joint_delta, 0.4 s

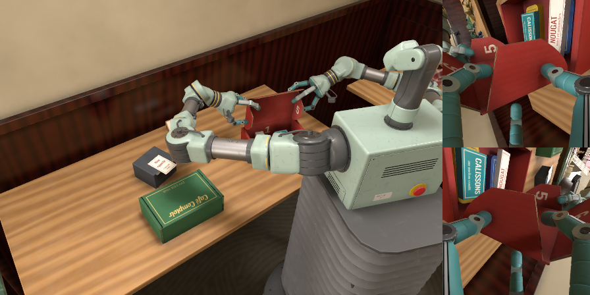R joints 72 30 -74 88 -78 61 129, 528 40 959, -7 86 -50, 29 50 82, 75, tips 0 -46 147, 39 23 147, -39 23 146. L joints 67 62 -69 88 -66 76 103, 512 234 957, 7 -86 -50, -37 45 -82, 74, tips 0 46 147, 39 -23 147, -39 -22 146. Torso joints 326. Base. Camera -578 602 1796, 72 -17 -67, -23 -97 0

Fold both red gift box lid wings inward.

R488492505515498516349499t500501500i500500500m500500500 L479498515524497513344499t500498499i500500500m500500500 B500500500
